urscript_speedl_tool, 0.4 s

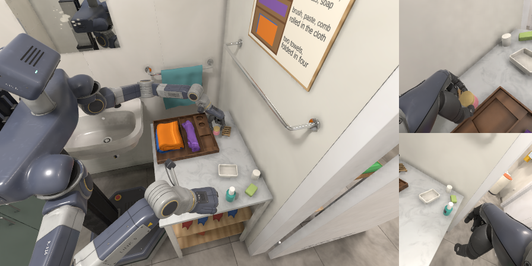R 9 637 261, -4 98 17, 97 0 23, 34, tips 15 13 125, 15 80 125, 6 43 74, -10 40 66, -21 39 60. L 89 755 719, 0 98 -17, -100 0 2, 18, tips 15 -25 124, 16 -70 125, 7 -45 63, -10 -43 56, -22 -42 51. Base. Camera 850, -1 74 67, 100 1 0

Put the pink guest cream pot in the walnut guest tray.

speedl(in_tool([0.000, 0.000, 0.000, 0.00, 0.00, 0.00]), a=5) # right
rq_move(166) # right
set_thumb([0.000, 0.000, 0.000]) # right
set_index([0.000, 0.000, 0.000]) # right
set_middle([0.000, 0.000, 0.000]) # right
set_ring([0.000, 0.000, 0.000]) # right
set_little([0.000, 0.000, 0.000]) # right
speedl(in_tool([-0.106, 0.083, -0.020, 0.00, 0.00, 0.00]), a=5) # left
rq_move(248) # left
set_thumb([0.000, 0.000, 0.000]) # left
set_index([0.000, 0.000, 0.000]) # left
set_middle([0.000, 0.000, 0.000]) # left
set_ring([0.000, 0.000, 0.000]) # left
set_little([0.000, 0.000, 0.000]) # left
set_base([0.000, 0.000, 0.000])
